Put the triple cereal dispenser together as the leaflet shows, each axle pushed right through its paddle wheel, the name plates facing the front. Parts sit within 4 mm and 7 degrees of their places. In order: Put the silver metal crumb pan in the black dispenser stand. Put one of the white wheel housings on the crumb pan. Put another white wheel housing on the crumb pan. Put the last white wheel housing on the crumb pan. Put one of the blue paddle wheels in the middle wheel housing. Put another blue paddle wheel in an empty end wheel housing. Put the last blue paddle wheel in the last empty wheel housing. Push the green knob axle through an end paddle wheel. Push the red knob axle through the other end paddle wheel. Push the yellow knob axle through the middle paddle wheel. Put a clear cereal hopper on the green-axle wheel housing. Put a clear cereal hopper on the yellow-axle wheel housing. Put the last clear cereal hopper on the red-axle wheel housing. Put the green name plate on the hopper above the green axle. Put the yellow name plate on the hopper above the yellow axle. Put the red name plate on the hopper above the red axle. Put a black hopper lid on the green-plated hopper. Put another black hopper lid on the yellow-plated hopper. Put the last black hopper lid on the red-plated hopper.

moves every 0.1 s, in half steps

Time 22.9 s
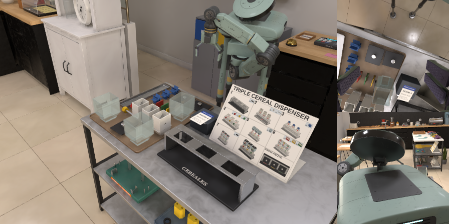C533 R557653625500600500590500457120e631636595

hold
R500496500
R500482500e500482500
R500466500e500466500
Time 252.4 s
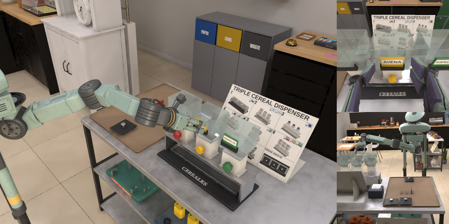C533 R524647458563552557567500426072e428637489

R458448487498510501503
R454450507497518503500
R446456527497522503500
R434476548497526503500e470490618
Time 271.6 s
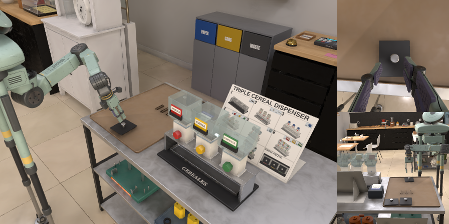C533 R437702549523594526574500433044e382644614

R514534504
R515544508500498500500
R514546510
R510542511
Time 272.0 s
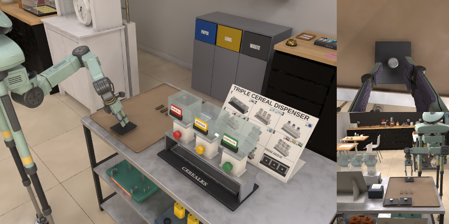C533 R440710550523594526575500434044e383648614

R508536510
R504522505
R503508501
hold
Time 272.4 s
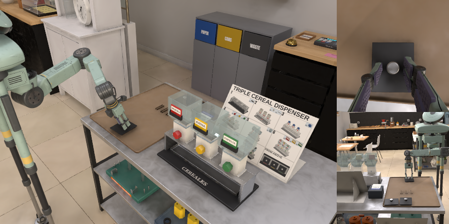C533 R441716552523594526575500434044e384650615

R500500500500500500471
hold
hold
hold
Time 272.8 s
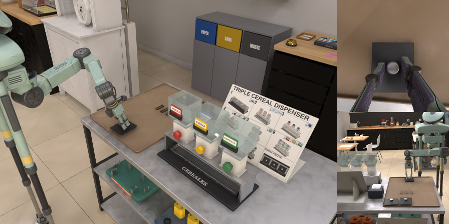C533 R441716552523594526575500434029e384650615

hold
hold
hold
hold
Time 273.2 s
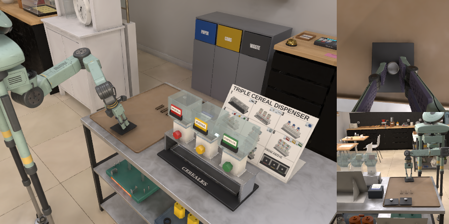C533 R441716552523594526575500434024e384650615

hold
hold
R502474493499504498500
R506448485499510496500
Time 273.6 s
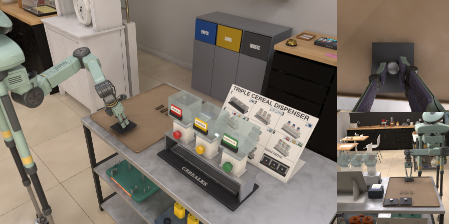C533 R441712551524594525574499432024e383649615

R509432470499522492500
R512426456500530487500
R516424446501534485500
R518428441499536485500e510482486
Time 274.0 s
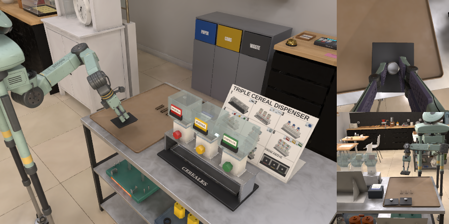C533 R444696541538591519556494418024e383643612

R519430439499536485500e514486485
R521430436499536485500
R519432437500534487500
R518430435500536487500
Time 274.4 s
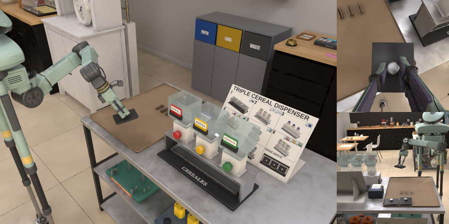C533 R448681527550586507531489406024e387639608

R519430432502538489500
R519432430503538490500
R520432428503536495500
R519432426503538497500e534490457
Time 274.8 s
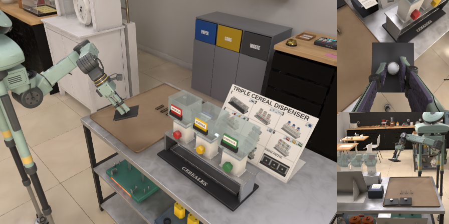C533 R453666511554584494503491400024e392634601

R519432426505538496500e550512447
R519434426506538498500e550510441
R521434425507538502500e541490433
R519436426508536504500
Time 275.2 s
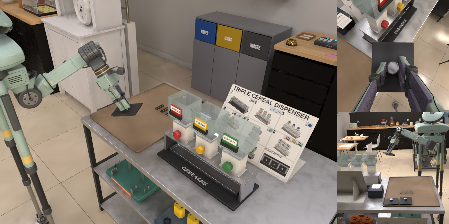C533 R457651495550585483474496403024e402634588

R517438427508536506500
R517440427508536506500
R519442426509534508500
R519444426510534509500
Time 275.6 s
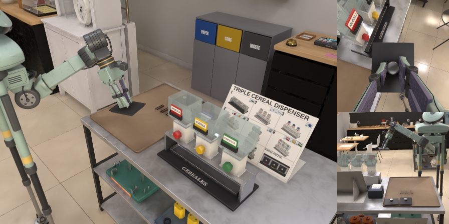C533 R461638479538590477450499413024e407627569

R519448424510536509500
R519454426509534508500
R516464435506528506500
R513474451506520504500
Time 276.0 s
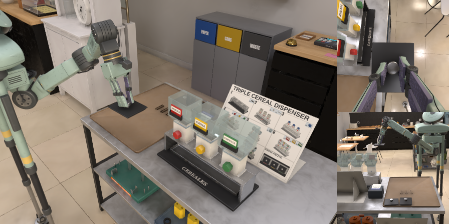C533 R465629464526593475431500428024e408622545

R508486474503510501500
hold
hold
hold
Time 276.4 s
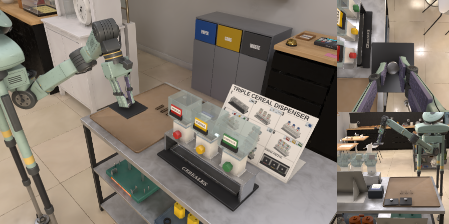C533 R465628462525594475429500430024e408621539

hold
B501497500
B503492500
B505487500
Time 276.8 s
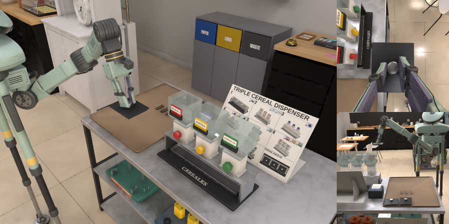C533 R467628461525594475429500430024e409621538

B508482500
B510478500
B512473500
B513469500
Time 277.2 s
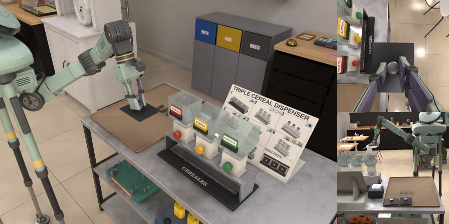C533 R478628457525594475429500430024e419621535

B515467500
B516464501
B517461501
B518459500
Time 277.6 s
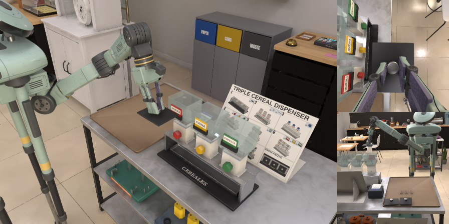C533 R495628450525594475429500429024e434621528

B518458500
B518458500
B519457500
B519458500
